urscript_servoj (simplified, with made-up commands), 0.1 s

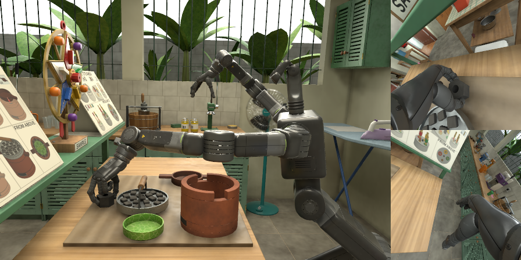R joints 137 40 -83 87 -90 97 -133, 518 -201 354, 0 0 -100, 100 0 0, 96, tips 15 -12 123, 21 106 124, 4 106 125, -13 107 122, -28 104 102. L joints 104 49 -98 58 61 -73 70, 659 506 37, 0 0 -100, -58 -82 0, 45, tips 15 -16 124, 23 -76 125, 6 -76 125, -10 -40 62, -21 -39 56. Torso joints 191. Base. Camera 104 1332 442, 28 -95 -17, -96 -29 3
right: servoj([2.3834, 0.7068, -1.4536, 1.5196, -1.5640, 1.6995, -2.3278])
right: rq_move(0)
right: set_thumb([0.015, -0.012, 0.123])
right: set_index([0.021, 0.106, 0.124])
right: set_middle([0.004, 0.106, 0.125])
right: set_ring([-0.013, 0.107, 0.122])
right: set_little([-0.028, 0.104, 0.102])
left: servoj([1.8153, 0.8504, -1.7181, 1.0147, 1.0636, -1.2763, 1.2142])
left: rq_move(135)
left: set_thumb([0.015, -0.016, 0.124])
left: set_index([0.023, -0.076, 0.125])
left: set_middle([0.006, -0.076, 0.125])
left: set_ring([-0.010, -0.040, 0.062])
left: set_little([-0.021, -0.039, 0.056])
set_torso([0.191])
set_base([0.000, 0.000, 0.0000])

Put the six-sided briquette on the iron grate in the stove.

left: servoj([1.8220, 0.8495, -1.7153, 1.0126, 1.0652, -1.2832, 1.2081])
left: rq_move(174)
left: set_thumb([0.016, -0.033, 0.122])
left: set_index([0.023, -0.067, 0.124])
left: set_middle([0.006, -0.066, 0.123])
left: set_ring([-0.010, -0.040, 0.059])
left: set_little([-0.020, -0.040, 0.054])
set_base([0.000, 0.000, 0.0003])
